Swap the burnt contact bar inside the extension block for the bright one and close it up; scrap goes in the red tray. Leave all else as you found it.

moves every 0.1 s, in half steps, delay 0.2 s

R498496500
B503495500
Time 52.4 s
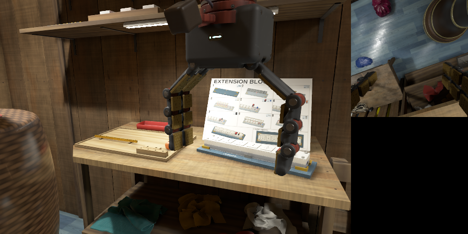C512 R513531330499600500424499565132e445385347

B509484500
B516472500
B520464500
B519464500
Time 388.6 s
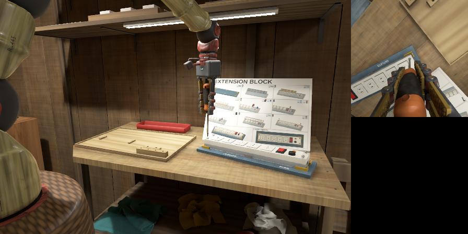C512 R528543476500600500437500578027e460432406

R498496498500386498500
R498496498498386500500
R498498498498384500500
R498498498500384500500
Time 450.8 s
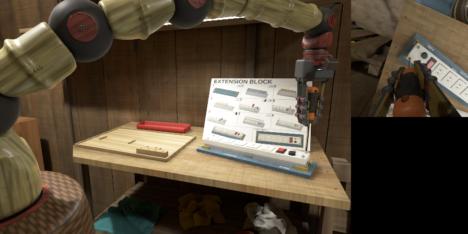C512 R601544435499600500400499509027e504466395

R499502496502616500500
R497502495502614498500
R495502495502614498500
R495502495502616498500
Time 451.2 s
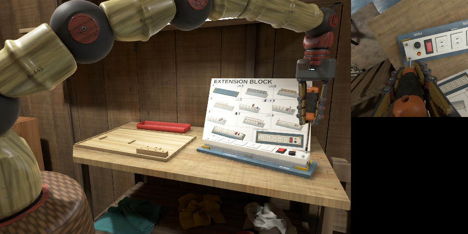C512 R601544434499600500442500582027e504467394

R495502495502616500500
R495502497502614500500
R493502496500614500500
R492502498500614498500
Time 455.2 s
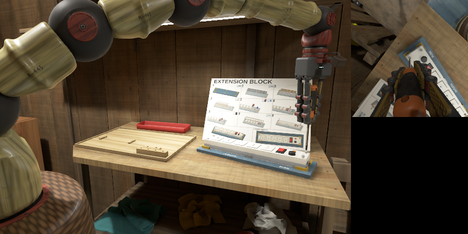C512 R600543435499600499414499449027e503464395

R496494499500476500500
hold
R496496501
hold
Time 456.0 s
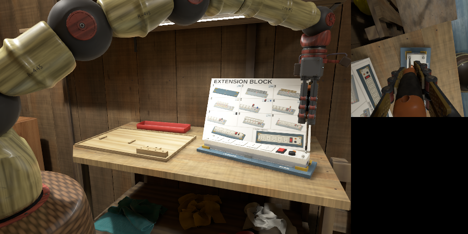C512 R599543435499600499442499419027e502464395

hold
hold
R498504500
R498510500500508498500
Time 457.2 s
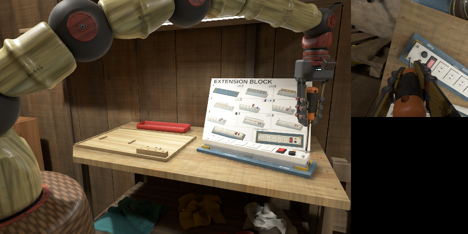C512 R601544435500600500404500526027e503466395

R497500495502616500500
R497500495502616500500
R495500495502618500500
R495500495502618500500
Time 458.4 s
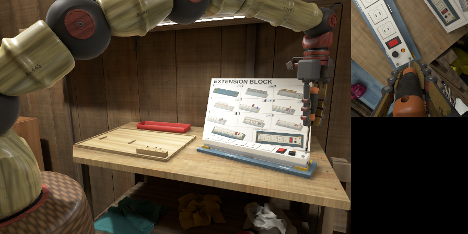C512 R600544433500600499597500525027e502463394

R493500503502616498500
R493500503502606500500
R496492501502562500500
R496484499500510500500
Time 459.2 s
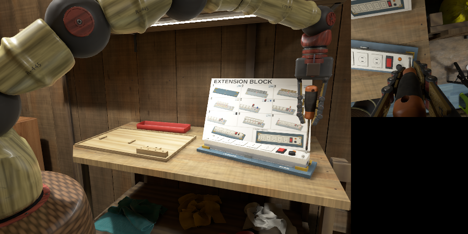C512 R599543433500600500592499460027e501462393

R502496498500386500500
R500496500500386500500
R500494500500386500500
R500496500498386500500
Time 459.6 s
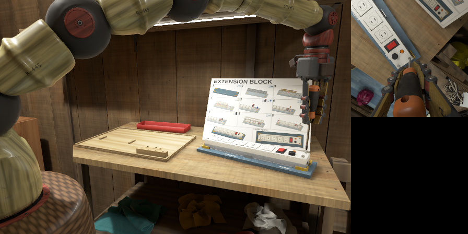C512 R600543433500600500585500552027e502463393

R500496502498386500500
R497496503500386500500
R497496503500384500500
R495496503500384500500
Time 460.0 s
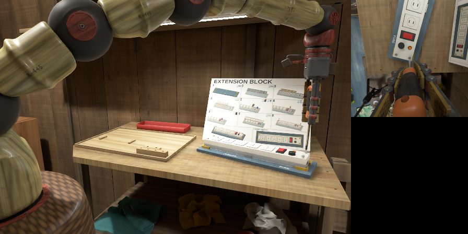C512 R601543433500600500516500599027e503465394

R495496503500386500500
R495496503500386500500
R493496503500384500500
R493494505500384498500
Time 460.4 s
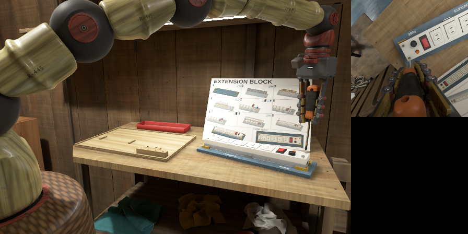C512 R601543434499600500435499576027e504466394

R491494502500386498500
R492494500500386500500
R490496500500384500500
R492498500500384500500
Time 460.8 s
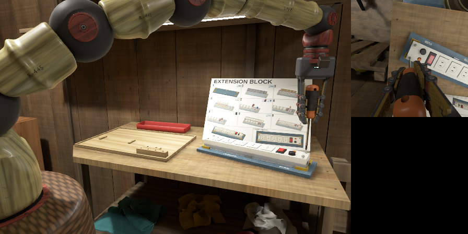C512 R600542435499600500400499500027e503465394

R492496498498386498500
R490496498498394500500
R492494498500432500500
hold
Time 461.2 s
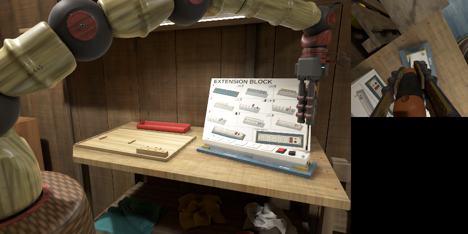C512 R599543435499600499433499426027e502464395

hold
R496496499500500500500
hold
hold
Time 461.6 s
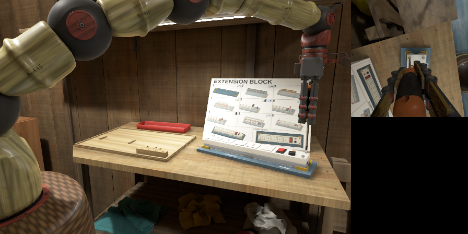C512 R599543435499600500442499419027e502464394

R494504499
R496512499500508500500
R498508500500548498500
R500502502500592500500
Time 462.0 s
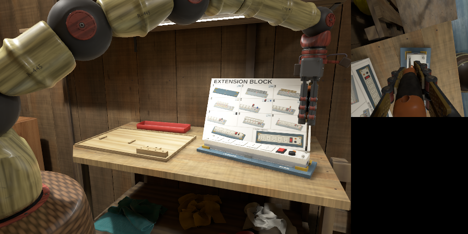C512 R599544435499600500440499420027e502464394

R500500500500612500500
R500500500500616500500
R500500498502616500500
R500500498502616500500
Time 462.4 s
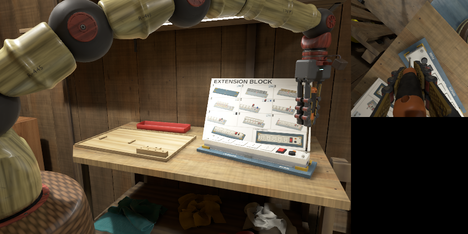C512 R600544435500600500401499484027e503465395

R498500498500616500500
R498500498500616500500
R497500495502616500500
R497500495502616498500
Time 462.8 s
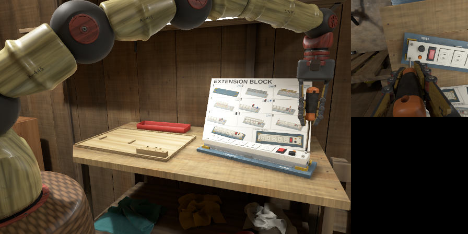C512 R601544435500600500424500565027e504466395

R495500495502616498500
R495500495502618500500
R495500495502618500500
R495500497502616500500
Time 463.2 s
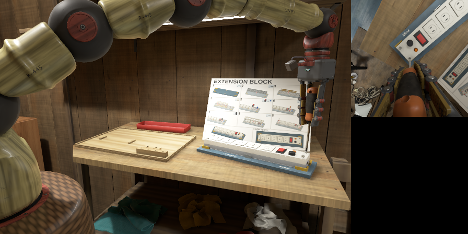C512 R601544433500600500501500600027e503465394

R493500496502616498500
R492500498502616498500
R492500498502616498500
R492500500502616500500
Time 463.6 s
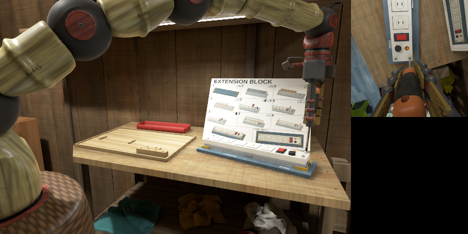C512 R601544433500600500570500572027e503464393

R492500500502616500500
R491500502500616500500
R491500502500616498500
R493500503500606498500
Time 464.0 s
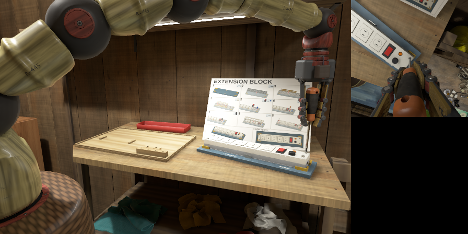C512 R600544433500600499598500482027e502463394

R496492501502562500500
R498484500502510500500
R498482498500450498500
R497486497500406498500
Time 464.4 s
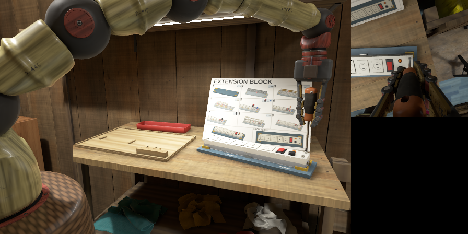C512 R599544433499600499580500440027e502463394

R497492497500388500500
R501496496500386500500
R502498498500386500500
R502496498500386500500
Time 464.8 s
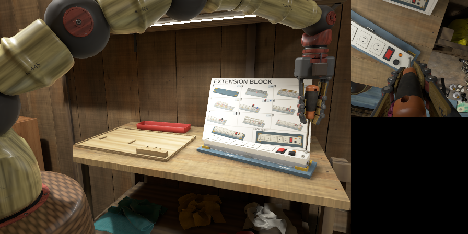C512 R600543433500600500600500502027e502462393

R500494500500386500500
R500494502500386500500
R500496502498386498500
R499498504498386498500
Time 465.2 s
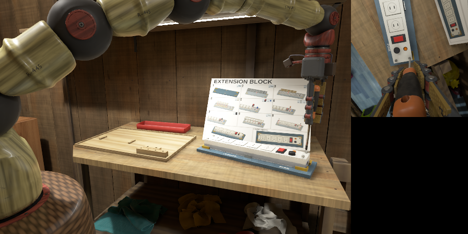C512 R601543433500600501556500583027e503464393

R497496503500384500500
R495496503500384500500
R495496503500386500500
R493496505498386500500
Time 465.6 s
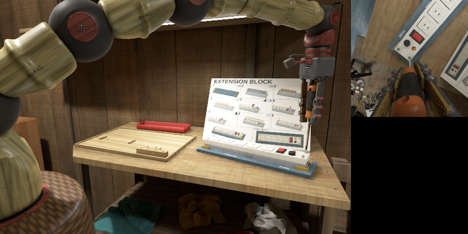C512 R601543434500600501483499599027e503465394

R493496505498384500500
R493494503500384500500
R491494502500386500500
R492496500500386500500
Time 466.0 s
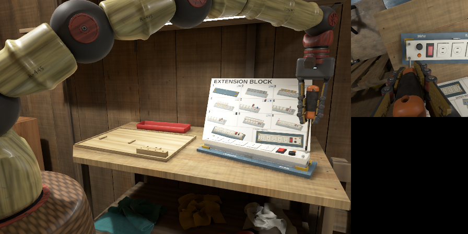C512 R601543435499600500414500551027e504466394

R490496500500384500500
R490496500500384500500
R492494498500386498500
R492496498500394500500
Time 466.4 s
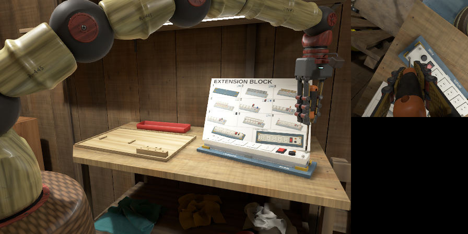C512 R600543435499600500405499468027e503465395

R492496498500434500500
R494496499500476500500
hold
hold
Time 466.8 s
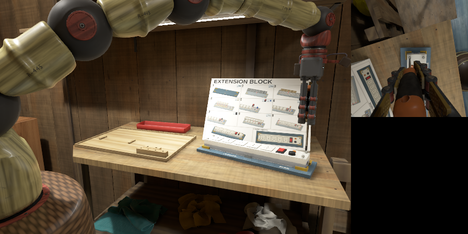C512 R599543435499600500441499419027e502464394

R496504499
R498512500500506500500
R500510500500546500500
R500500500500592500500
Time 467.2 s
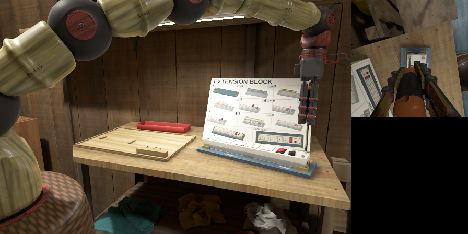C512 R599544435499600500440499420027e503464394

R500500500500614498500
R500500500500616498500
R500500498500616500500
R501500496500616500500
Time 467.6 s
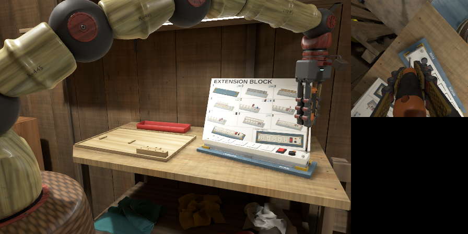C512 R600544435500600500401500483027e503465395

R501500496502618500500
R499500496500618500500
R499500496500616500500
R497500495500616498500
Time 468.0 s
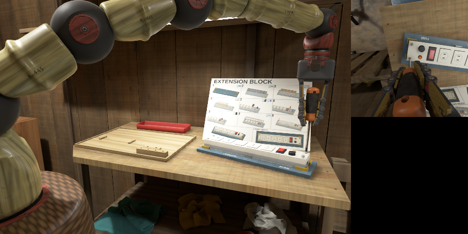C512 R601544434499600500424499565027e504467394

R495500495502616498500
R495500495502616498500
R495500495502618500500
R495500497500618500500
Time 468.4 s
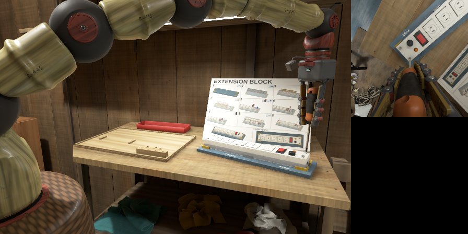C512 R601544433500600500500500600027e504465394

R493500496500616498500
R493500496502616498500
R492500498502616498500
R492500498502618498500
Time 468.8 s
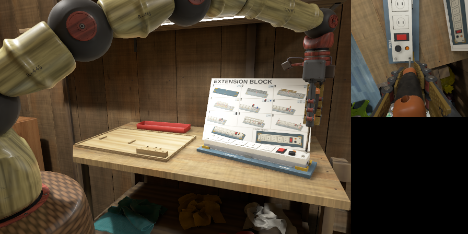C512 R601545433500600500577500564027e503464393

R492500500500618498500
R492500500500616498500
R493500503500616500500
R493500503502608498500
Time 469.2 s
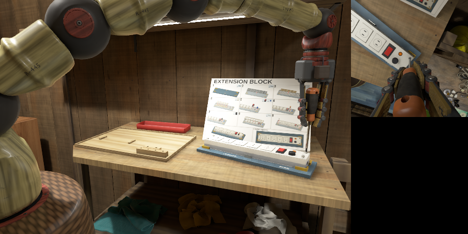C512 R600545433500600499600500493027e502463393

R496492501500564498500
R496484499500510498500
R498482498500450500500
R499486496500406500500
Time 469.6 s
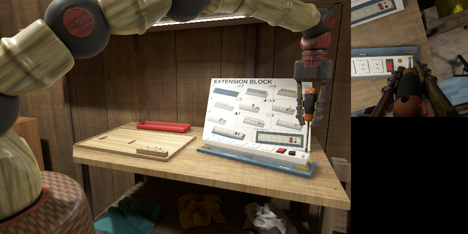C512 R599544433500600499580500440027e502462394

R499494496500388500500
R500496498500386500500
R500496498500386500500
R500496500500386500500
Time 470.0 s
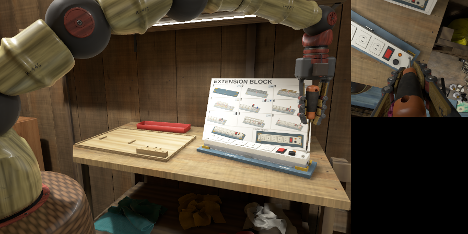C512 R600543433500600500599500512027e502463393

R500496500500386500500
R500496500500386500500
R500496502500386500500
R499496504500386498500
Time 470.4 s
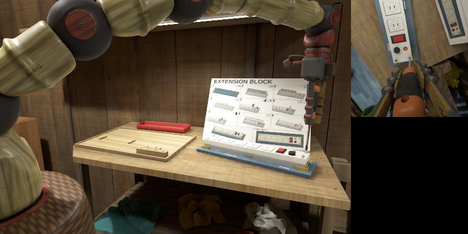C512 R601543433500600500564500577027e503464393

R497496503500384498500
R497494503498384500500
R497496503498386500500
R495498505500386500500
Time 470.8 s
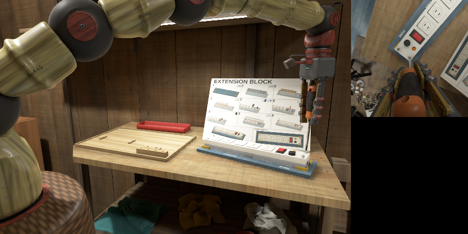C512 R601543434500600501473499596027e504465394

R493496505500384500500
R491492502500384500500
R491494502500386500500
R491496502500386498500
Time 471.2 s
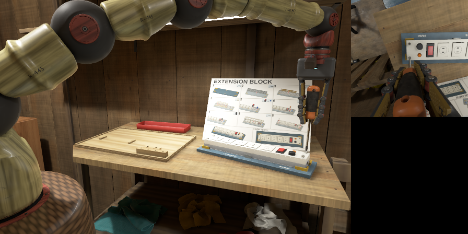C512 R601543435499600500409499542027e504466394

R492496500500384498500
R490494500498384500500
R490496498498386500500
R490498498500394500500
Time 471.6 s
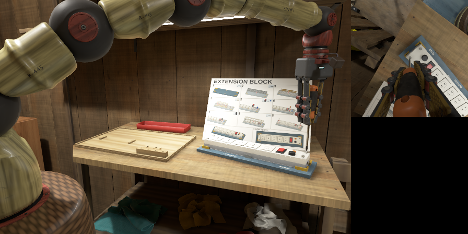C512 R600543435499600500409499458027e503465395

R492496498500432500500
hold
hold
R496496499500500500500
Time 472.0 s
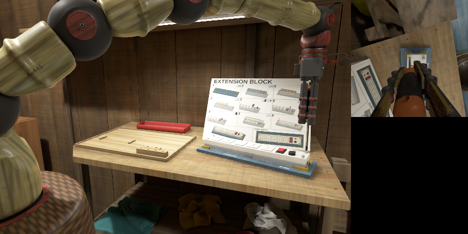C512 R599543435499600499442499419027e502464395

hold
hold
R496504499
R496510499500508500500
R498508500500548500500
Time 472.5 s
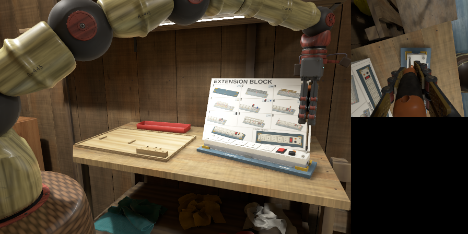C512 R599543435499600499442499419027e503464395

R500502500500590500500
R500500500500612498500
R500500500500616498500
R500500498500616500500
